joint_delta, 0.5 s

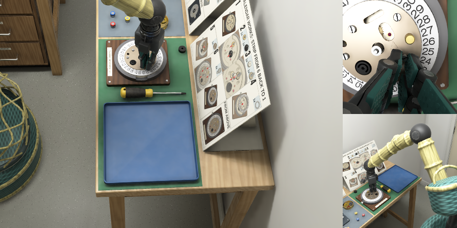R joints 147 13 3 105 -19 -45 -45, 728 -295 55, -2 -2 -100, 81 -58 -1, 8. Torso joints 556. Camera 477 -1299 1396, 18 50 -85, 97 -23 7

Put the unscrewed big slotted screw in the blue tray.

R469622617481298438034492
